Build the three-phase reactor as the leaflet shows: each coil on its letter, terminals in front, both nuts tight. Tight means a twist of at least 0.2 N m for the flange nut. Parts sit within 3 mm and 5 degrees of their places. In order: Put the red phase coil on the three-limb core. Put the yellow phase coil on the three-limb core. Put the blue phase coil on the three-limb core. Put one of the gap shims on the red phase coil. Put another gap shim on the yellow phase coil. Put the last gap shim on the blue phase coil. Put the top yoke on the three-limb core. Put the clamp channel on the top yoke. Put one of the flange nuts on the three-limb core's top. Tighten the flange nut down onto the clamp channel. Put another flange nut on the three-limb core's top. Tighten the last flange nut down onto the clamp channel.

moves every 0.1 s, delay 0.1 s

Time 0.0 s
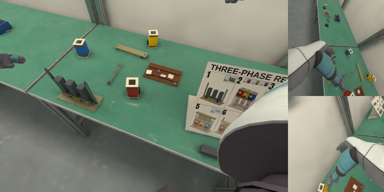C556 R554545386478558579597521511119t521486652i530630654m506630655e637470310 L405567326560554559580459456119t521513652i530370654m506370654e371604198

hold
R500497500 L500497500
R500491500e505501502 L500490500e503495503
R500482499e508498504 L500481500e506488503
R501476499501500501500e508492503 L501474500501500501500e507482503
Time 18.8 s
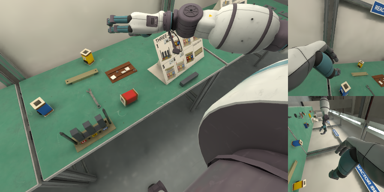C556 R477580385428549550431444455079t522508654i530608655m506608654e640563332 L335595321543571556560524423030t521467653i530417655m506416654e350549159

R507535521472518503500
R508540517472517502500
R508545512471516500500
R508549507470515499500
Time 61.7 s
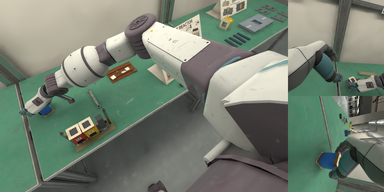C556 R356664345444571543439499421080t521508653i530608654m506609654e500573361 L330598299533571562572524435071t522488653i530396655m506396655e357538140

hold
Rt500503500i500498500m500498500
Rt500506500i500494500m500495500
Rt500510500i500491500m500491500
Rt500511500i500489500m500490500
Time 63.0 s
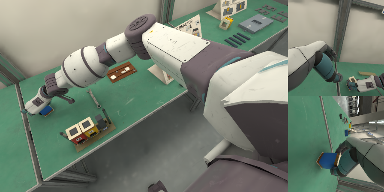C556 R356664345444571543439499421051t522522653i530593654m506594654e500573361 L330598299533571562572524435071t522488653i530396655m506396655e357538140

R500500500
hold
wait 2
Re504507499
R500500500e508516498
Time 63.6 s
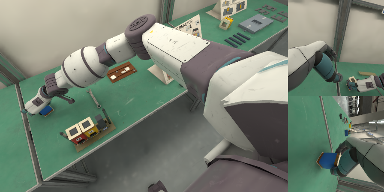C556 R356664345444571543439499421051t522522653i530593654m506593654e500573361 L330598299533571562572524435071t522488653i530397655m506396655e357538140

Re511522496
R500500500e512526494
Re512529492
R499500499e512532490
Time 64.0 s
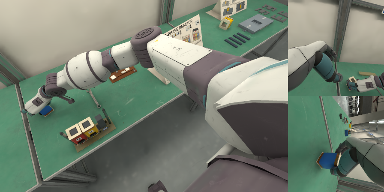C556 R356664345444571543439499421051t522522653i530593654m506593654e504582359 L330598299533571562572524435071t522488653i530396655m506396655e357538140

Re512533488
Re511534485
Re510534483
Re508533481
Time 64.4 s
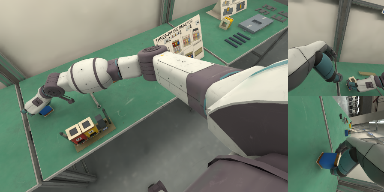C556 R356664345444571543439499421051t522522653i530593654m506593654e509596354 L330598299533571562572524435071t522488653i530397655m506396655e357538140

R499499499e506533478
R499499498500500501500e505533476
Re503532475
Re501531473
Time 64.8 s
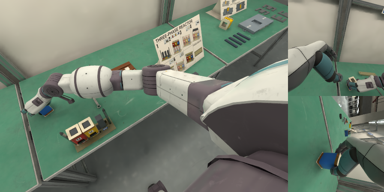C556 R356664345444571542439499421051t522522653i530593654m506593654e512610345 L330598299533571562572524435071t522488653i530397655m506396655e357538140

R498499498e499530470
Re497525472
R499499499
hold
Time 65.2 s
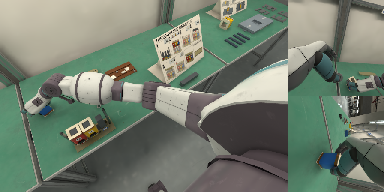C556 R356664345444571542439499421051t521521653i530592654m506593654e512622334 L330598299533571562572524435071t522488653i530396655m506396655e357538140

hold
R499494499e499502498
R499489499
R501481499
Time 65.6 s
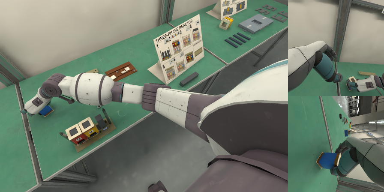C556 R356664345444571542439499421051t523521653i530593654m506593654e512623332 L330598299533571562572524434071t522488653i530397655m506396655e357538139

R505474498500499501500
R517467494500495500500
R529464492500491500500
R540463492500485500500
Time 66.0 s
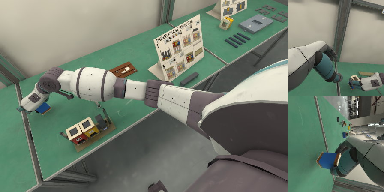C556 R361652344442571540443499418051t523521653i530593654m506593654e515622335 L331598299533571562572524435071t522488653i530397655m506396655e358538140

R547468490500479500500
R551471489500475500500
R553473488499474499500
R554475488499474499500
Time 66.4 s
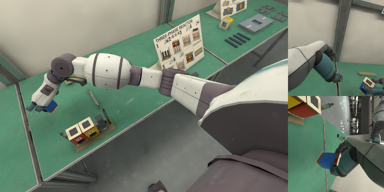C556 R381639338432570521471500404051t523521653i530593654m506593654e530616346 L330598299533571562572524435071t522488653i530396655m506396655e357538139

R555477488499473499500
R556479487499473499500
R555479487499473499500
R555481487499473499500
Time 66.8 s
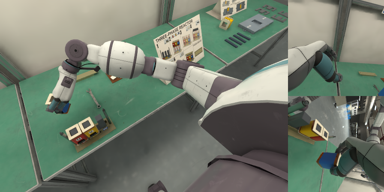C556 R405630332429570493509500400051t523521653i530593654m506593654e544611352 L330598299533571562572524435071t522488653i530396655m506396655e357538139

R555483487500473499500
R554487487500475499500
R552490488499478499500
R547498488499483499500t499531493i499480496m500490498
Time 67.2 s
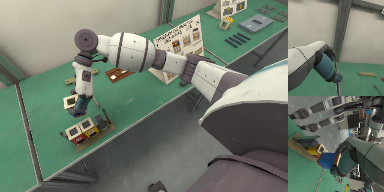C556 R429624325436570468545501411051t523521653i530593654m506593654e554606355 L330598299533571562572524435071t522488653i530396655m506396655e357538140

R540505489500489499500
R527511493500494499500e518499498
R514513496499497499500e510500498
R504508499
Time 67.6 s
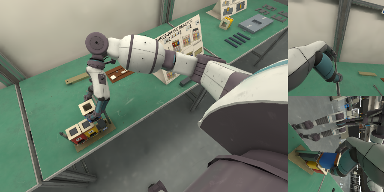C556 R443628321442571460557501418051t523522653i530593654m506593655e563605355 L330598299533571562572524435071t522488653i530397655m506396655e357538140

R501502500
hold
hold
hold
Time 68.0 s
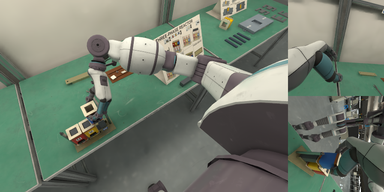C556 R444629321442571459558500418051t523522653i530593654m506593655e565606355 L330598299533571562572524435071t522488653i530396655m506396655e358538140

hold
R504500502500499501500
R507503504499499501500
R506506504499499501500
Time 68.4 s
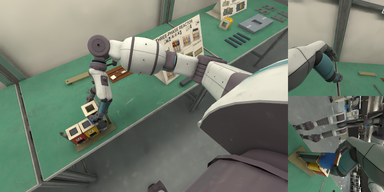C556 R445630322442570459558500419051t523522653i530593654m506593655e565606355 L330598299533571562572524435071t522488653i530396655m506396655e357538140

R504507502499499501500
R502507501
R500508500
R500513500
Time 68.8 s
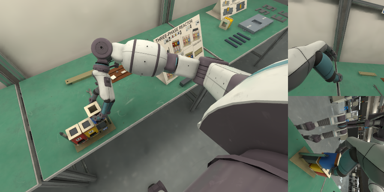C556 R446634323442569457559500419051t522522653i530593654m506593655e567607353 L330598299533571562572524435071t522488653i530397655m506396655e357538140

R501519500
R501526500
R501531500
R501530500e501508494
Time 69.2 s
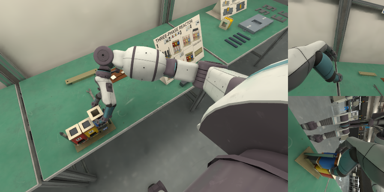C556 R446644323442569457559499419051t522522653i530593654m506593655e567610351 L330598299533571562572524435071t522488653i530397655m506396655e357538140

R501525499e501505495
R501518500e501504497
R500511500e500503498
Re500502499
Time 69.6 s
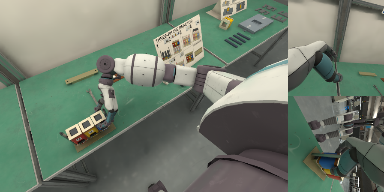C556 R446655323442569457559500419051t522522653i530593654m506593655e567613349 L330598299533571562572524434071t522488653i530396655m506396655e357538139

R500501500
hold
hold
R500499500
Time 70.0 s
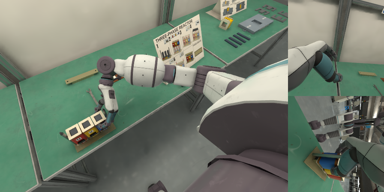C556 R446655323442569457559500419051t521522653i530593654m506593655e567614348 L330598299533571562572524435071t522488653i530397655m506396655e357538140

hold
hold
Rm501489497
R500498500
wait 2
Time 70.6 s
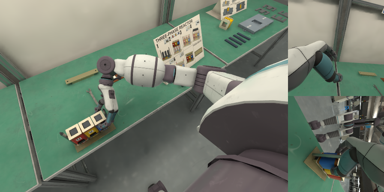C556 R446655323442569457559499419051t521522653i530593654m507593655e567613348 L330598299533571562572524435071t522488653i530397655m506396655e357538140

hold
Rt501529494
R500500500t500514498i499491499m500495499
Rt499500500i500500501m500500501
Rt500499500i500501500m500501500
hold
Rt500500499i500501499m500501499
Rt500499500i500501500m500502500
Rt500495500i500505500m500505500
Rt500492500i500509500m500508500
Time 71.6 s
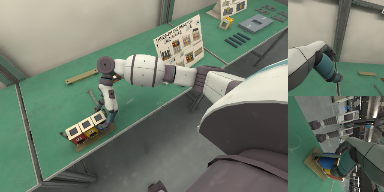C556 R446655323442569457559499419056t521519653i530595654m506596655e567614348 L330598299533571562572524435071t522488653i530396655m506396655e357538140

Ri500507500
Rt500497500
hold
hold
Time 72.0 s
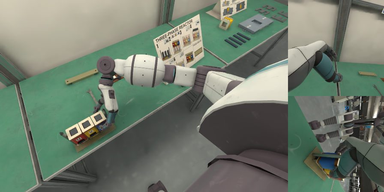C556 R446655323442569457559500419071t521512653i530603655m506604655e567614348 L330598299533571562572524435071t522488653i530396655m506396655e357538140

hold
R500494500
R500487500
R500479500
R500475499
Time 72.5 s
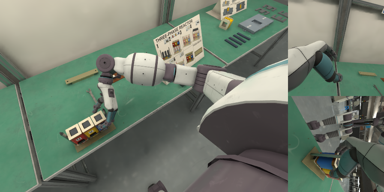C556 R446651323442569457559500419071t521512653i530603655m506604655e567613349 L330598299533571562572524435071t522488653i530396655m506396655e357538140

R500476500
R500482500
R500490500m499500499
hold
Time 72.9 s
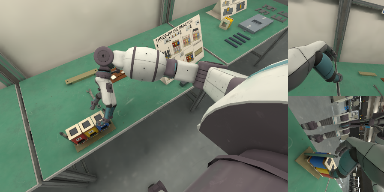C556 R446642322442569458559500419071t521512653i530603655m506604655e567610351 L330598299533571562572524435071t522488653i530396655m506396655e357538140

hold
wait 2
Rt500498501i499504501m500494499
Rt500490501i496513501m501475488
Rt501482500i494517500m502459466
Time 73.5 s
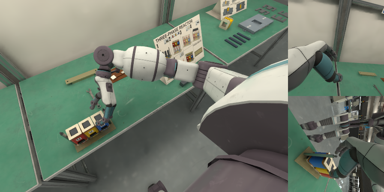C556 R446642323442569457559500419071t521511654i530606655m506600653e567610351 L330598299533571562572524435071t522488653i530397655m506396655e357538140

Rt501479498i493521497m502459449
Rt500483498m503478455
Rm502491473
Rm500497491
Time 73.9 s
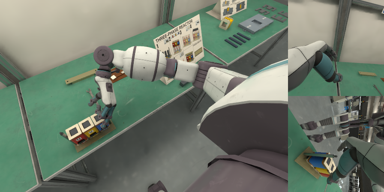C556 R446642323442569457559499419083t521488652i522628653m508556600e567610351 L330598299533571562572524435071t522488653i530397655m506396655e357538140

Rm500498495
Rm500500497
hold
R500496502t500507501i499490502
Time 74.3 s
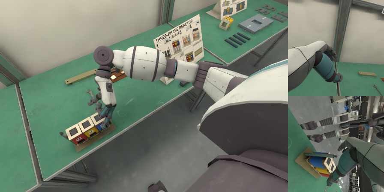C556 R446642322442569457559500419085t521486652i522629653m508554593e567610351 L330598299533571562572524435071t522488653i530397655m506396655e357538140

R500488507t500511501i499486502
R501486519t500512501i500485501
R503490536t500510500i500488500e499487510
R504498551t500510500i500489500e497486511
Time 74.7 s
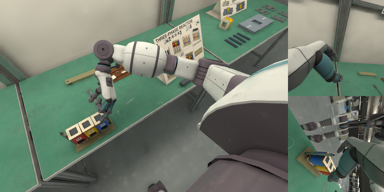C556 R446638329442569457559500419066t521498653i521614655m508554593e567608353 L330598299533571562572524435071t522488653i530396655m506396655e357538140

R505506560t500511500i500489496e493488509
R505511557501503500500t500510499i501491494e494491507
R503512547502508499500t501510494i501502501
R503510534503516496500t502511486
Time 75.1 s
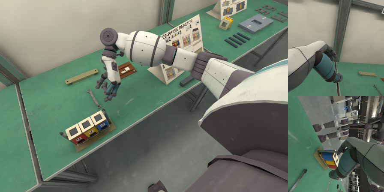C556 R448640352440569459557499418047t521511653i522601650m508554593e564603356 L330598299533571562572524435071t522488653i530397655m506396655e357538139

R503508526504524494500t502511482
R503507521504529493500t501507487i500501501
R503506519503532492500t501506492e531496495
R502506518502533492500t500507497e531494495
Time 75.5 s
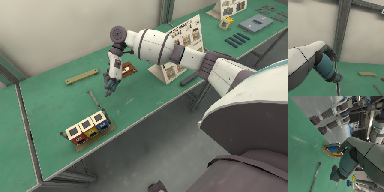C556 R448644365437576484524499403039t524523635i521611655m508554593e571602356 L330598299533571562572524435071t522488653i530397655m506396655e357538140

R501506517501534492500
R500506517499534492500t500502499i500496500
R500506517498533492500t501505498i501487500m500500497
R500506518498533492500t500496500i500498500m500500501
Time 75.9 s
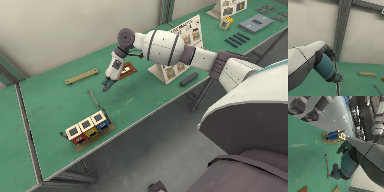C556 R449647374448584513474499403032t524529633i521609655m508555593e582600354 L330598299533571562572524435071t522488653i530397655m506396655e357538140

R499507518497534493500t500497501i500498500m500500501
R499507518496534494500i500499494e509496499
R499507519495533494500i501492489e506496500
R499506520494533495500i502491484
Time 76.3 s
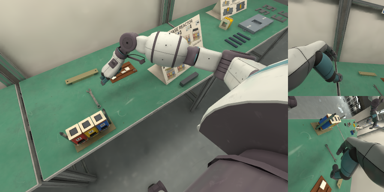C556 R450650383470591529431500428031t524527633i522601652m508555593e587599353 L330598299533571562572524435071t522488653i530397655m506396655e357538140

R498508519493533496500i503491486
R499508519493533497500t499495503i502491491
R499508520493534498500t500500502i500498501m500500499
R499508521492534498500t501508498i501493500m500500496
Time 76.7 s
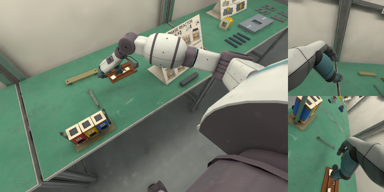C556 R450653392490596528405499469027t524524635i525589636m508555593e586600353 L330598299533571562572524435071t522488653i530397655m506396655e357538140

R499509521492533499500t501501498i501497499m500499500
R500509521492533501500t500501498i500500497m500500501
R501511520492533502500t500501500i500502499
R501511521493533502500t500502499i500497498
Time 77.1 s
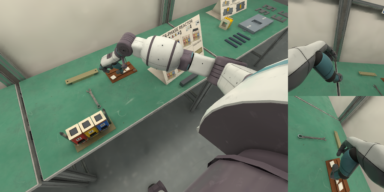C556 R451658401502599515402499518023t524527633i525587635m508554593e582605351 L330598299533571562572524435071t522488653i530397655m506396655e357538140

R501512522493534503500t501508498i502489497m500500497
R501514521494531504500t500500499i500499500m500499500
R501517521496526503500t500500501m500500501
R501518518498519502500m500500502
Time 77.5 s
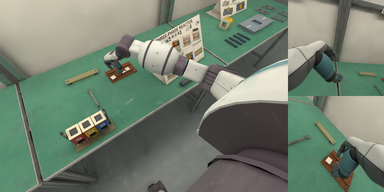C556 R451663411502600502421500561016t525532632i526582634m508554592e576612347 L330598299533571562572524435071t522488653i530397655m506396655e357538140

R501519512499511502500
R501514507500505501500
R500507502
hold
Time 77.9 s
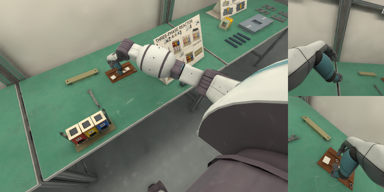C556 R452670415500600499430501572019t524531634i525586635m508554593e572617344 L330598299533571562572524435071t522488653i530397655m506396655e357538140

R500501499501500500500
R500501499
hold
R496502497
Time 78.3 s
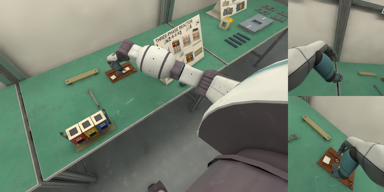C556 R452670415500600500430500572019t524531634i525586635m508554593e572617344 L330598299533571562572524435071t522488653i530396655m506396655e357538140

R489506492499501498500e491502501
R486510489499501497500
R487512490499501497500
R491513493499501498500
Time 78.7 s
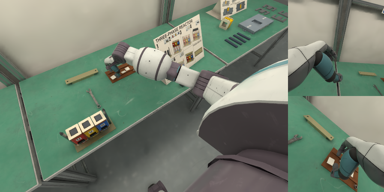C556 R448673412503600498431503573019t524531634i525586635m508554593e569618344 L330598299533571562572524435071t522488653i530396655m506396655e357538140

R496511497
R500508499
R501505500500500500500
R500504501
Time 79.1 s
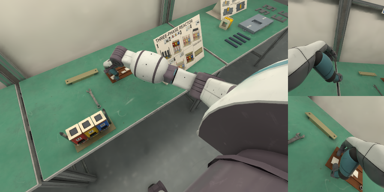C556 R446678410504600498432505573019t524531634i525586635m508554593e566620343 L330598299533571562572524435071t522488653i530396655m506396655e357538139

R499503501
R500503500
R500503500
R501503500
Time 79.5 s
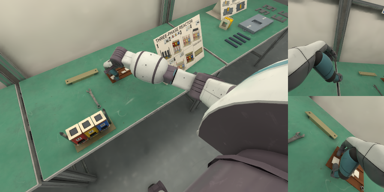C556 R446679410504600498432505573019t524531634i525586635m508554593e565620343 L330598299533571562572524435071t522488653i530397655m506396655e357538140

hold
Rt499502500i500498500
Rt500505500i501495500
hold
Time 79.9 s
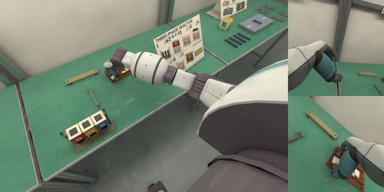C556 R446680410504600498432504573018t524531634i525585635m508554593e565620342 L330598299533571562572524435071t522488653i530397655m506396655e357538140

Ri500495500
Ri500495500
Rt500501500i501495500
Rt500498500i500499500
